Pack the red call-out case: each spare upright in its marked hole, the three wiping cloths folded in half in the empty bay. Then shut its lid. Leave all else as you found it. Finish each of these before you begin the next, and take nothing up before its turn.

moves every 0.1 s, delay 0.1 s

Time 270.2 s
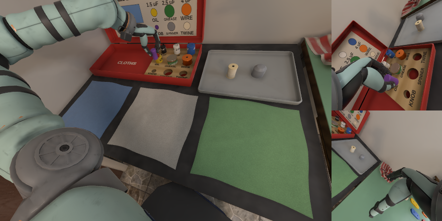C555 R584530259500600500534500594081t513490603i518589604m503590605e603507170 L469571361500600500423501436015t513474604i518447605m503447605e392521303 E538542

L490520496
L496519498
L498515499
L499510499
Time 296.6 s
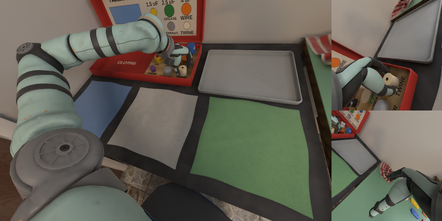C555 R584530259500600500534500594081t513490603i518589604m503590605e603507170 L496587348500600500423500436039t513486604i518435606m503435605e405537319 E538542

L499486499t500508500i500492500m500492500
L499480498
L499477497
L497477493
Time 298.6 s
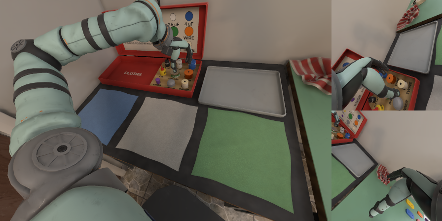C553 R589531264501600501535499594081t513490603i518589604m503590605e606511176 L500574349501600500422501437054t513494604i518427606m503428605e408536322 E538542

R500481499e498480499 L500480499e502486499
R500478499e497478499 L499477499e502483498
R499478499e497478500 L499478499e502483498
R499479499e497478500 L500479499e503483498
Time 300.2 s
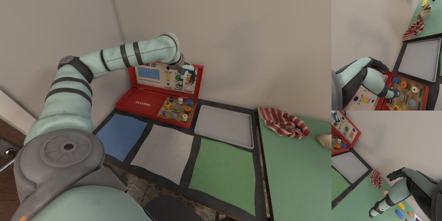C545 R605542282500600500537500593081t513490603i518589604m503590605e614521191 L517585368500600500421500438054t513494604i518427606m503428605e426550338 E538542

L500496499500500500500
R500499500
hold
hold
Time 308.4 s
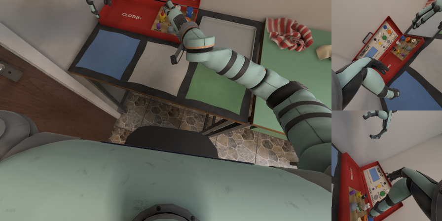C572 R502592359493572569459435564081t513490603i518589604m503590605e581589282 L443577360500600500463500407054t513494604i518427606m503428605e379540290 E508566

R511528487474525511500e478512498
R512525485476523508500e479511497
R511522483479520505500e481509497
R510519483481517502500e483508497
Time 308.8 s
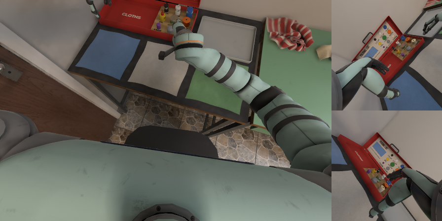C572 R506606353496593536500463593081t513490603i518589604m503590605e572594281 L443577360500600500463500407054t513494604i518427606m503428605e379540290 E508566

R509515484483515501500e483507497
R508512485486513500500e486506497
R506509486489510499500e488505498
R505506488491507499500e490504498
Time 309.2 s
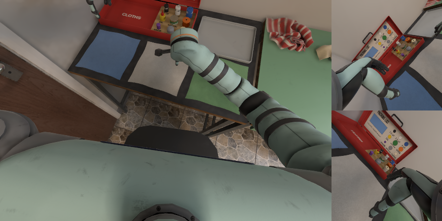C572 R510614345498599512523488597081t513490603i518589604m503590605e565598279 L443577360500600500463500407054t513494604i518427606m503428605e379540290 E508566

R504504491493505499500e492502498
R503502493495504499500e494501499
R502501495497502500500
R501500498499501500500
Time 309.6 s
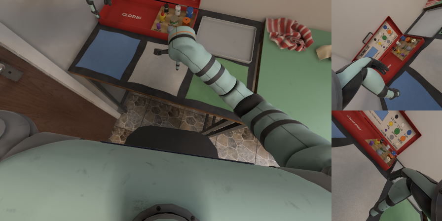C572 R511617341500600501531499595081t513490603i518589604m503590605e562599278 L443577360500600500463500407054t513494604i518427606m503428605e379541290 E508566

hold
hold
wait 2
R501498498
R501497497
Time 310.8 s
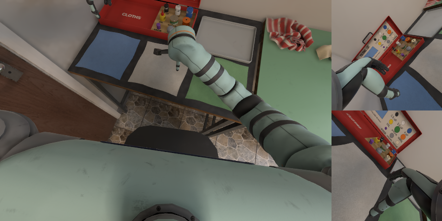C572 R512616340500600500532500595081t513490603i518589604m503590605e561600278 L443577360500600500463500407054t513494604i518427606m503428605e379541290 E508566

L525514502503508503500e515532517
L532519503504509503500e521542519
L536521502505508502500e527551517
L537524500505507501500e532561512
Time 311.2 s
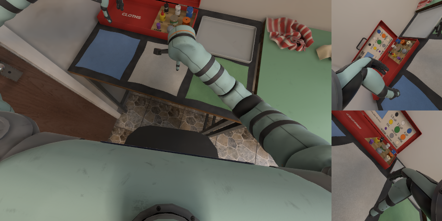C572 R512616340500600500532500595081t513490603i518589604m503590605e561600278 L453583361497600504453502412054t513494604i518427606m503428605e385553296 E508566

L534525499505504499500e538566505
L528526499504500498500e542568495
L520528497502496498500e545566486
L511530494500492498500e546561478
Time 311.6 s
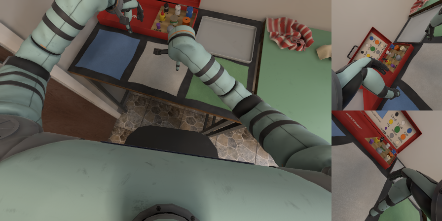C572 R511616340500600500532500595081t513490603i518589604m503590605e561600277 L468595362498599510448508415054t513494604i518427606m503428605e401581298 E508566

L503531492497490498500e544552473
L498531490495489499500e540541472
L496528488495490500500e534531474
L495522489495492501500e526521480
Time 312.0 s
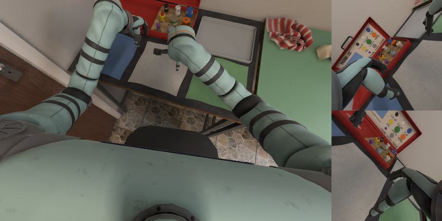C572 R511616340500600500532500595081t513490603i518589604m503590605e561600278 L470609359501600505460505408054t513494604i518427606m503428605e419604287 E508566

L496514492496495501500e516511488
L499505496e507504495
hold
hold
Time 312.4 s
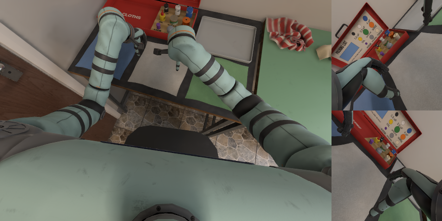C572 R511616340500600500532500595081t513490603i518589604m503590605e561600278 L468617356500600500468500405054t513494604i518427606m503428605e427610280 E508566

hold
Le508502499
Le518505496
Le521505495
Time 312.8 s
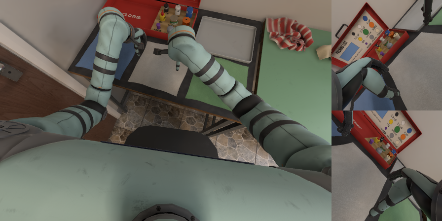C572 R511616340500600500532500595081t513490603i518589604m503590605e561600278 L468616356500600500468500405054t513494604i518427606m503428605e429611280 E508566

hold
hold
hold
R500501499t500504501i500496501m500495500 L500501499t500504500i500496500m500496500
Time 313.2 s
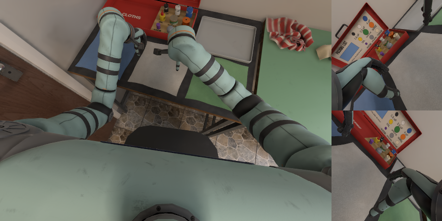C572 R511616340500600500532500595081t513490603i518589604m503590605e561600278 L468616356500600500468500405054t513494604i518427606m503428605e434612279 E508566

R500503499t500510501i500490501m500490500 L500503499e492499500
R500507499t500511501m500488500 L500506499e488499500
R501510499t500506500m500495500 L500510499e488500499
R501512499 L500513499e491501497
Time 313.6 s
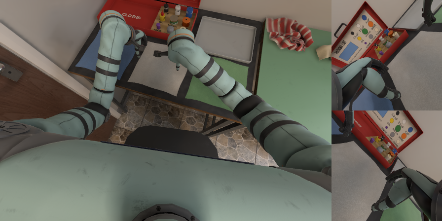C572 R511619340500600500532500595067t513500605i518579605m504579605e562600277 L468619356500600500467500405061t513498604i518424606m503424605e431612278 E508566

R500513499t500508501i500494501m500497500 L501513499
R500513499t500502500i500498500m500498500 L501513499
R501513498t500507500i500496500m500498500 L500513498
R501513498t500498499i500501499 L500513498
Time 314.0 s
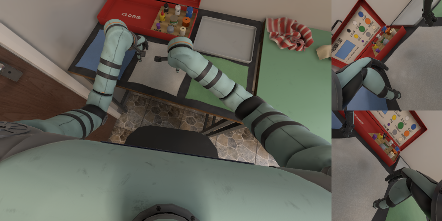C572 R511626340500600500532500595060t513504605i518576606m504577605e563601276 L468626356500600500468500405062t513498604i518423606m503424605e428613276 E508566

R500513499i500501500 L500513499
R500512499t500496500 L500512499
R501511499 L500511499
R501508499e504498502 L500508499
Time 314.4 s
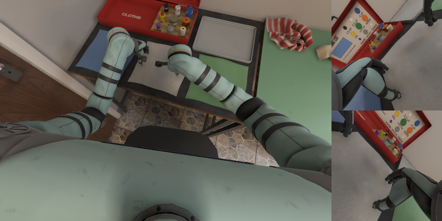C572 R511632340500600500532500595062t513502604i518577605m504577605e564601275 L468632356500600500468500405062t513498604i518423606m503424605e427614274 E508566

R500504499 L501504499
R500501499 L501501499
hold
hold
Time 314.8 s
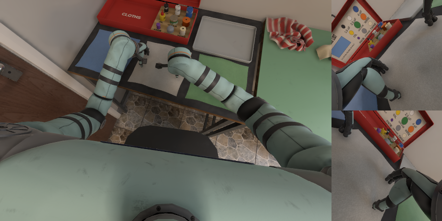C572 R511634340500600500532500595062t513502605i518577606m504577605e565601276 L468634356500600500468500405062t513498604i518423606m503424605e427614273 E508566

hold
R501499499
R501501499 L501500499
R500502499 L501501499
R500502499 L500501499
R500501499
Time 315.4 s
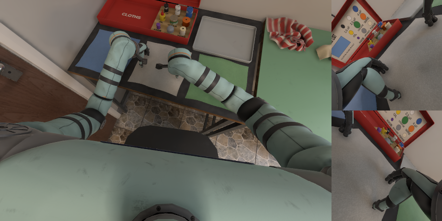C572 R511635340500600500532500595062t513502605i518577606m504577605e565601275 L468635356500600500467500405062t513498604i518423606m503424605e427614273 E508566

R500502499 L500499499
L500500499
L500501500
hold
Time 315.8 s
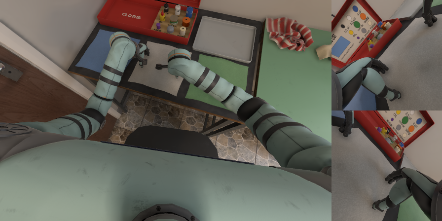C572 R511636340500600501532499595062t513502605i518577606m503577605e565601276 L468636356500600500467500405062t513498604i518423606m503423605e426614273 E508566

L500501499
Lm501499501
Rm500500501
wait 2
Rt500505500i500496500m500495501 Lt500494500i500503499m500505500
Rm500495500 Li500503500
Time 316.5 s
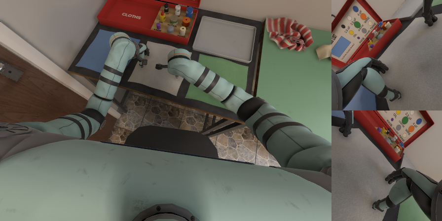C572 R511636341500600501532499595062t513502605i518576606m503577605e565601276 L468636356500600501468501405062t513498604i518424606m504423605e426614273 E508566

Ri500496500 Li500504500
Rt500505500i500496500m500495500 Lt500494500i500506500m500505500
Ri500496500m501500500 Li500505500
Ri500496500 Lt500495500i500505500
Rt500505500i500496500 Lt500495500i500505500
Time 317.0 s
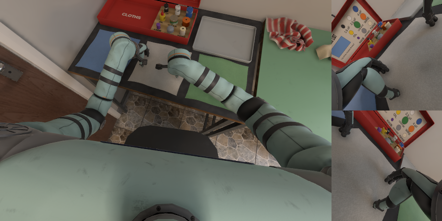C572 R511636341500600501532499595058t513504604i518571606m503576605e565601276 L468636356500600501468501405054t513493604i518430605m503424605e426614273 E508566

Rm500499500 Lt500495500i500505500m500505500
Rt500505500 Lt500495500i500505500m500500501
Rt500506500 Lt500495500i500505500
L500501499t500495500i500505500
R501501499 Lt500496500i500506500
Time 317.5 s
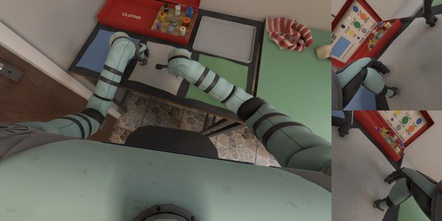C572 R511636341500600501532499595056t512505604i518571605m503576605e565601276 L468636356500600501468501405046t513489604i518435606m503426605e426614273 E508566

Rt500506500i500501500 Lt500496500i500506500
Ri500501500 Lt500496500i500506500
R500502499 L500501499t500496500i500507500
Rt500505500 L500501499t500496500i500503499
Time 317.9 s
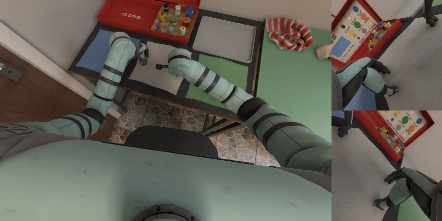C572 R511636340500600500532500595055t513507604i518572605m503576605e566601276 L468635356500600501468501405041t513486605i518437606m503426606e426614273 E508566

Lt500496500i500502499
Rt500505500m500499500 L500501499t500496500
R501501500 Lt500496500
Rt501506500i500497500m500498500 Lt500496500
R501502500t501519498i500488499m500493500 Lt500496500
Rt502532493i499480497m500488499 Lt500495500
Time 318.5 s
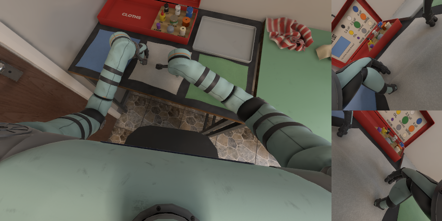C572 R511636341500600500532500595053t513508604i518571605m503576605e565601276 L468635356500600500467500405037t513482605i518440605m503425606e426614273 E508566

Rt503536491i499478496m500487499
Rt503528490i500481495m500485498 Lt500494499
Rt502515494i500487496m500484498 Lt500491498i500504499m500503499
Rt501511496i500488497m500485498 Lt501478493i499513497m500507499
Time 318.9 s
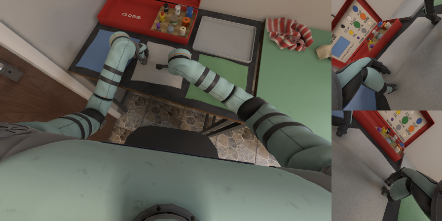C572 R511636341500600501532499595007t515539598i517551602m503565604e565601276 L468635356500600500468500405035t513480605i518440605m503426605e426614273 E508566

Rt501512495i499487496m500487498 L500500499t503470488i499519494m500511499
R500501498t501514493i499485494m501489498 Lt503474488i499517494m500512499
Rt502516492i500483493m500493499 L500500499i500512495m500511498
Ri500482493m500495499 L500500499t503486493i500514495m500508498
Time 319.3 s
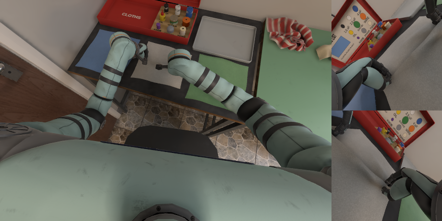C572 R511636340500600501532499595000t514540599i516551604m504552602e566601276 L468636356500600500467500405004t513459599i517451603m503436604e427614273 E508566

Rt502517491m500495499 L500500499t503485493i500515494m500506499
R500502499i498481492 L500501499t503484492i499517494m500504500
Rt503518491i501480492m500495499 Lt503483491i498517493m500504500
Rt503519490 Li496514494m500504499
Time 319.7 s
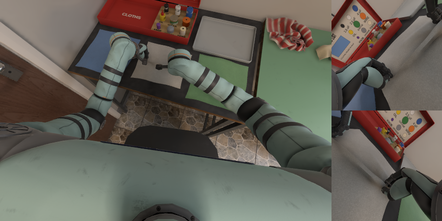C572 R512636340500600501532499595000t515540600i520550604m503550603e566601276 L468636356500600500468500405000t513451596i520459601m503443603e426614273 E508566

Rm500494498 Lt502492496i497507497m500504499
R500499500500500500500t502520489i495482492m501493497 Lt499521511i498489506m500498502
Lt499518511i499492506m500500503
Rt503520489i496481491 Lt499515509
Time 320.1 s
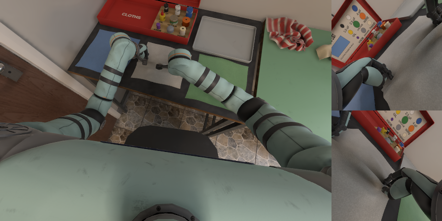C572 R512636340500600501532499595000t512541600i518548604m504550603e566601276 L468636356500600500467500405000t512452598i519460602m503446603e426614273 E508566

Rm500493497 Lt502507505i499499502m500501502
Rm500492497 Lt503504503i500501501m500503501
Rt505521488i498480490 Lt503503502i500502500m500503501
Lm500504501
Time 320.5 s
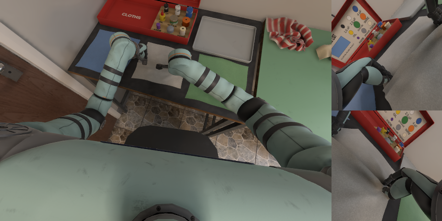C572 R512636341500600501532499595000t511541600i519548605m503550604e565601276 L468636356500600500467500405000t510457602i518460605m503447605e426614273 E508566

L500499499t504495498i499505498m500502499
L500496499t505483492i498513494m500506497
L500493499t507474484i497520489m500510495
L500489499501499500500
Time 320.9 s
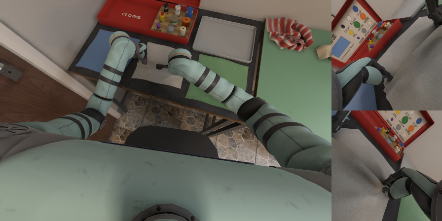C572 R512636340500600501532499595000t511541601i518548605m503550604e566601276 L468635356500600500467500405000t509454601i517462604m503449604e427614273 E508566

L501488500t507477486
L501489500m501510496
L501492500
hold
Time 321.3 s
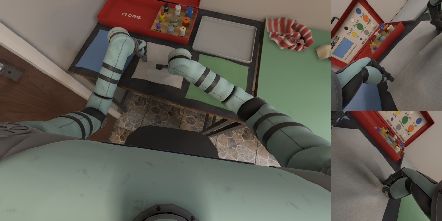C572 R512636340500600501532499595000t511541601i518548605m503550604e566601276 L468631356500600501468501405000t509452601i517464603m502449605e427614274 E508566

L500498499
Lt508479487i498515491
Lt506487490i499510494m501507497
Lt505492493i500506497m501506498
Lt504501498i501497500m500501499
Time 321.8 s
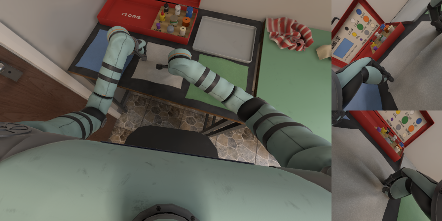C572 R512636340500600501532499595000t511541601i518548605m503550604e566601276 L468630356500600501468501405000t509452600i517465602m502449605e427614274 E508566

L501498499t503520504i503481504m500492501
Lt502532505i503471503m499486501
L500498499t502532505i503472503m501487501
Lt502520502i501483500m501493500
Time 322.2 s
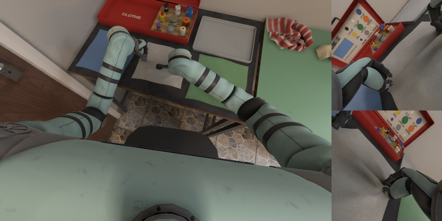C572 R512636340500600501532499595000t511541601i518548605m503550604e566601276 L468630356500600501468501405020t510475604i518445605m502439606e428614274 E508566

Lt501508500
Lt501502500
Li499500500
L500501500
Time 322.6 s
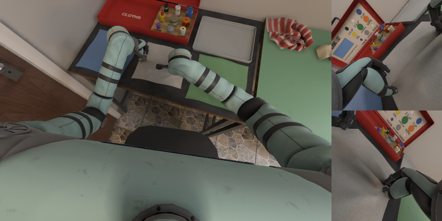C572 R512636340500600501532499595000t511541601i518548605m503550604e566601276 L468630356500600501468501405040t511487605i519434605m503435605e427614274 E508566

L500503500
L501505499t501499500i499501500
L501506499
L500507499
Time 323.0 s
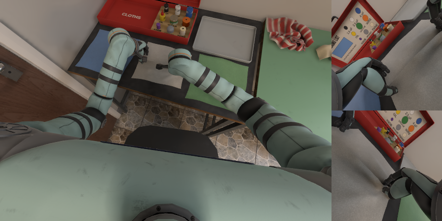C572 R512636340500600501532499595000t511541601i518548605m503550604e566601276 L468632356500600501468501405039t512487605i518435605m503435605e427614274 E508566

L500507499
L501505499
L501502499
hold
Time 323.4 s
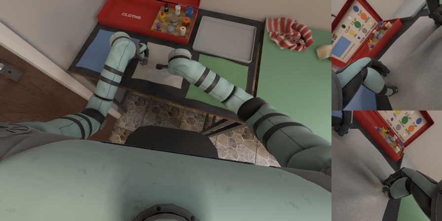C572 R512636340500600501532499595000t511541601i518548605m503550604e566601276 L468635356500600501468501405039t512486605i517436605m503435605e427614273 E508566

Lm501501500
L500500499
Lt501500500
hold
hold
L501501499
L501502499
hold
hold
Lt502499500
hold
Lm500501500
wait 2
L500501499t501495500i500504500m500505500
hold
Li500504500m500505500
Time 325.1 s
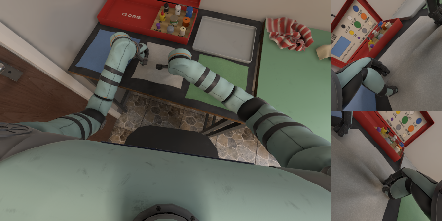C572 R512636341500600501532499595000t512541600i518548605m503550604e566601276 L468635356500600501468501405038t512486605i517437605m504435605e427614273 E508566

L500502499t500494500i500504500m500506500
Li500504501
Lt501499499i500504500m500501499
L500502499i500505500m500501499
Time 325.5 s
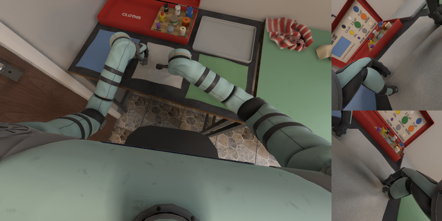C572 R512636341500600501532499595000t512541601i518548605m503550604e566601276 L468635356500600501468501405033t512485605i517442605m503437606e426614273 E508566

Lt501500500i500506500
hold
Lt500497500i500504499
Lt501488498i500509497m500504499
Lt501481496i500513496m500506499
Lt502480495i500514495m500506498
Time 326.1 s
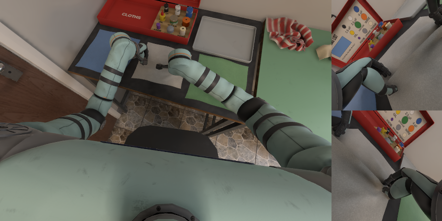C572 R512636340500600501532499595000t512541601i518548605m503550604e566601276 L468635356500600501468501405029t513483604i517446606m503439605e426615273 E508566

Lt502483496i500508497m500505499
Lt501490497i499506498m500506499
L500501499
Lt501492497i499507498m500504500
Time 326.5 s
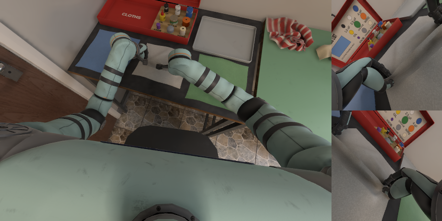C572 R512636340500600501532499595000t512541601i518548605m503550604e566601276 L468636356500600501468501405005t514469602i517456603m503445603e426615273 E508566

L500502499t501491497i500508498m500504500
Lt501490497m500504500
Li500509497
Lt501488496i500510496m500504499
